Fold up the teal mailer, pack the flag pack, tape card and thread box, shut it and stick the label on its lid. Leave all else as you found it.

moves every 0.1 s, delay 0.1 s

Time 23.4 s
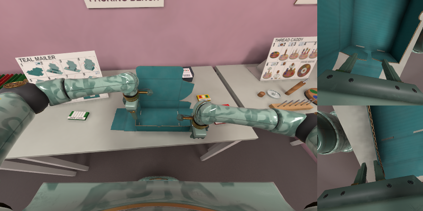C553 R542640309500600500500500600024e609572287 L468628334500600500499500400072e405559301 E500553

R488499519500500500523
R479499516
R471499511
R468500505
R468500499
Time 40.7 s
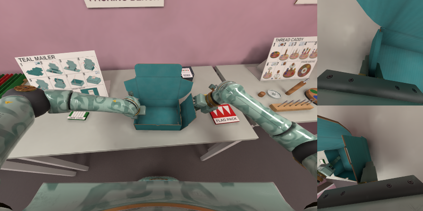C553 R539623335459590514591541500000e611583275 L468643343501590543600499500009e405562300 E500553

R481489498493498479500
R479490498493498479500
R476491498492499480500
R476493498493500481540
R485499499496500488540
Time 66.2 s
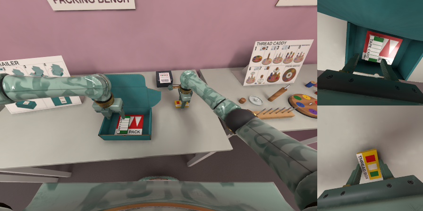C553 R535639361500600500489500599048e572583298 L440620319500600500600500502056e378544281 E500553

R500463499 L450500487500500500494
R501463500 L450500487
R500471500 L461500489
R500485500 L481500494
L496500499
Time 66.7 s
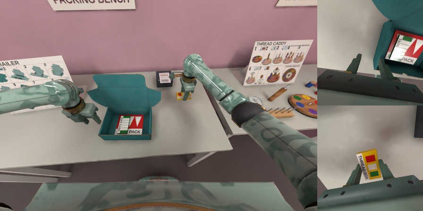C553 R535622361500600500489500599048e575578302 L417621313501600501600499502050e368543263 E500553

hold
hold
hold
hold
R500500499
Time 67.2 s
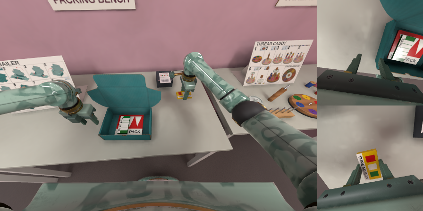C553 R535622361500600500489500599048e575578301 L416621313500600500600500502050e368543263 E500553

hold
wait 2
R494499479501512500500
R488499458501523500500
R484499451500526501500
R482500455499526501500e514506491
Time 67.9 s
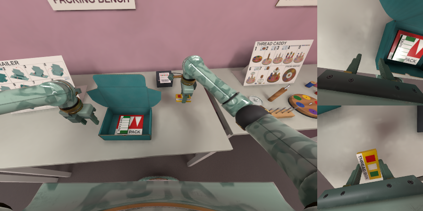C553 R532621350500600502510498599048e582582297 L416621313500600500600500502050e368543264 E500553

R479501459498527500500e508503495
R476500461498527500500
R473500467499526501500
R470500473500526501500
R466500478500527500500
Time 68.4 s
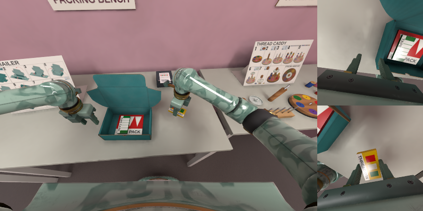C553 R520622330500600501556500583048e582581297 L416620313500600500600500502050e367543264 E500553

R464499481500527501500e477497509
R461499486500526501500e471498509
R457500491500526501500e464496510
R452499496500527501500e458494509
R450499499500526501500e455493506
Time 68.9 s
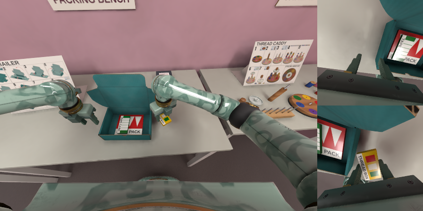C553 R498622322500600500589500545048e565579302 L416620313500600500600500502050e368543263 E500553

R449499500501526501500e453492503
R450501500501525501500e452493500
R450506500501519501500e451496494
R454512500501511501500e453500489
R471521500501505501500
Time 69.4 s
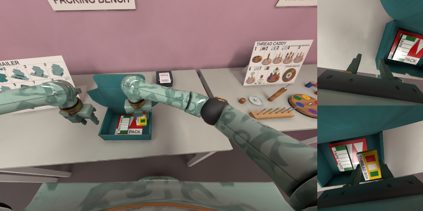C553 R471624321501600500600499505048e538575301 L416621313500600500600500502050e368543263 E500553

R490529500
R500532501500500501500
R502532501
R501526500
R500518499
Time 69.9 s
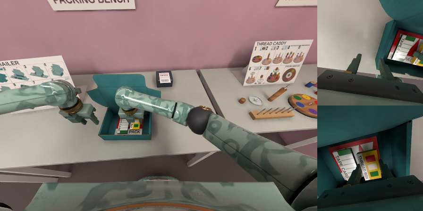C553 R466639321500600500600500502048e534582295 L416621313500600500600500502050e368543263 E500553

R501509500
hold
hold
hold
R501502500500500500516
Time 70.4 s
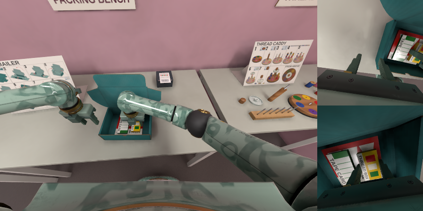C553 R466642321500600500600500502048e534582295 L416621313500600500600500502050e368543264 E500553

hold
hold
hold
R500489500
R500469499
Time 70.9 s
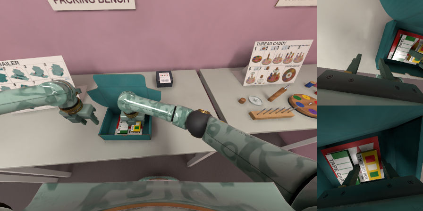C553 R466641321500600500600500502064e534582295 L416621313500600500600500502050e368543264 E500553

R500453499
R501449500
R500460500
R500480500
hold
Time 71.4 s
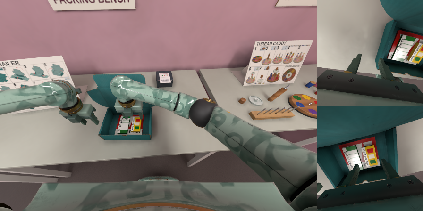C553 R466621321500600500600500502064e536574301 L416621313500600500600500502050e368543263 E500553

hold
hold
B499501500
B495504500
B490509500
B485514500
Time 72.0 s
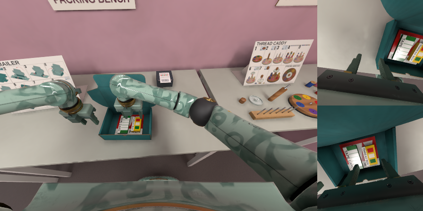C553 R466621321500600500600500502064e535574299 L416621312500600500600500502050e366543262 E500553

B481519500
B477523501
B474525501
B471527500
B469530500
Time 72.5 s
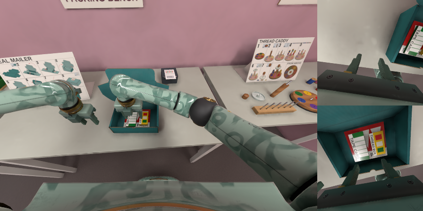C553 R466621321500600500600500502064e534574299 L416621313500600500600500502050e366543262 E500553

B468531500
B468531501
B468530501
B470528500
B473526500
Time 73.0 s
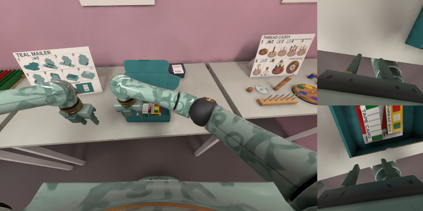C553 R466621321500600500600500502064e534574299 L416621313500600500600500502050e366543262 E500553

R501500500 B476523500
B479520500
B484515500
B489511501
B494506501
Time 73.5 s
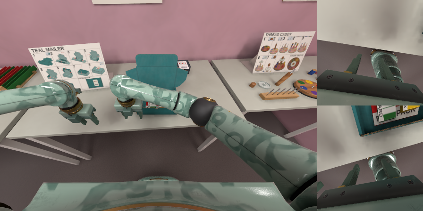C553 R467621321500600500600500502064e536574301 L416621313501600500600499502050e368544263 E500553

hold
hold
hold
hold
hold
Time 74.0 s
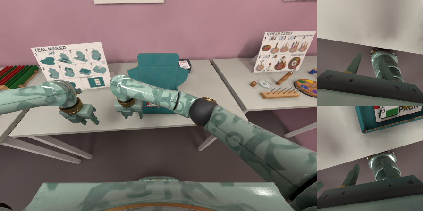C553 R466621321500600500600500502064e536574301 L416621313500600500600500502050e367543263 E500553

R512499506502500500497 L511485512503509500503
R524499512505500500495 L522470525506518501506
R529499515506500500500 L527464531507522501500
R528500514505500500497 L527464531508522501500
R526499513505500500500 L525464530508522501500
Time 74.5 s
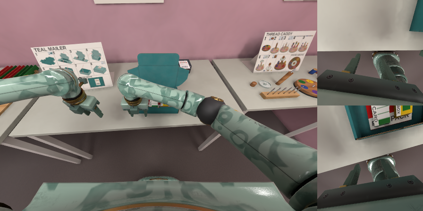C553 R476621326500600507600500502056e546575303 L425609323501600509597501476056e372540272 E500553

R527499514506500500497 L526465529507522501505
R528499514506500500500 L526465529507521501500
R528500514505500500497 L527464530507521500503
R527499514505500499500e523505498 L526464530508522500500
R527499514506501499500 L526465529508522501500
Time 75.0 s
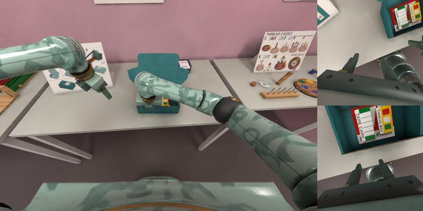C553 R490620334499599517600501502050e561577304 L439589340505598521580508440064e380534284 E500553

R527499514506501500500 L527465529508522501500
R528499514505500500495 L527464529508521501505
R528499514505500500500 L527464529508521501500
R527499513506500500497 L527466529507521500500
R527499513506500500500 L531475529507519500500
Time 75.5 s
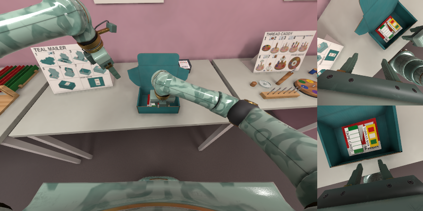C553 R505620343499596527600500501042e574578301 L453570356514594531549520415069e392529294 E500553

R527499514506500500500 L536485529507517500500
R527499514505500499500 L540494530506516501500
R527499514505500499495 L541498531505514501500
R527499514506500500500 L542499531505514500500e542503518
R527500513506501500500 L542500530506514500500
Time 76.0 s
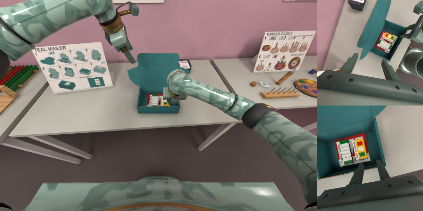C553 R520620351500593537600500502037e586578298 L473564373524591534521529407069e413530306 E500553

R521506510504501500500 L542500530506514501500
R513512506503500500500 L539500528505512500500
R506510503 L524500518504507500500
L508500506
hold
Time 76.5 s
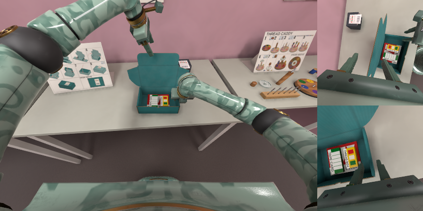C553 R527623355499591542600500501037e590580295 L491564386530589535501536407069e432531310 E500553

hold
L500500500500500500500
hold
hold
R501499500
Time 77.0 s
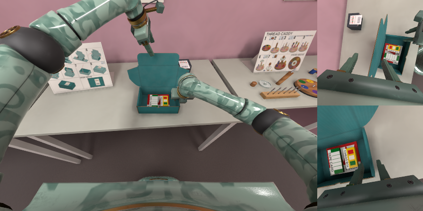C553 R527623355500591542600500501037e590580295 L491564386530589535501536407069e432531310 E500553

hold
hold
R500500499
hold
R500504499 L500506500
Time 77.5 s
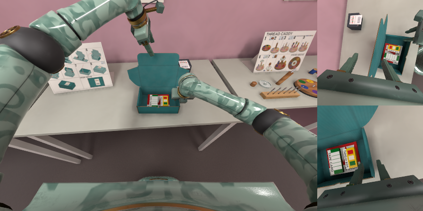C553 R528623355500591542600500501037e590580295 L491564386530589535501537407069e432531310 E500553

R500513500 L501519501
R499520500 L501528501
R499521500 L501530501
R500515499500500500463 L501523500500500500460
R500507498 L501511500500500500460
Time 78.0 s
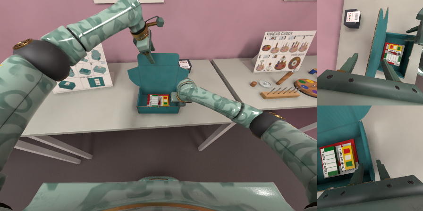C553 R528632355500591542600500501035e589583293 L491577387530589535501536407064e431539311 E500553

L500501499500500500460
L500499499500500500467
hold
R500500499
L499499501507500500500
